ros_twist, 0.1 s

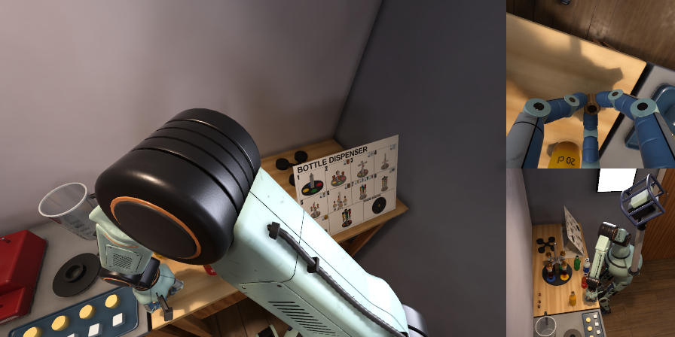R 271 354 36, 0 0 -100, 20 98 0, 13, tips 0 -13 146, 13 8 146, -12 7 146. Base. Camera 46 180 712, 63 -26 -73, -39 -92 0

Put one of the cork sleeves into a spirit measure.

twist: {linear: {x: 0.101, y: -0.106, z: 0.228}, angular: {x: 0.01, y: -0.01, z: -0.58}}
gripper: {position: 0.000}
thumb: {thumb_x: 0.000, thumb_y: 0.000, thumb_z: 0.000}
index: {index_x: 0.000, index_y: 0.000, index_z: 0.000}
middle: {middle_x: 0.000, middle_y: 0.000, middle_z: 0.000}
cmd_vel: {linear: {x: 0.000, y: 0.000}, angular: {z: 0.00}}
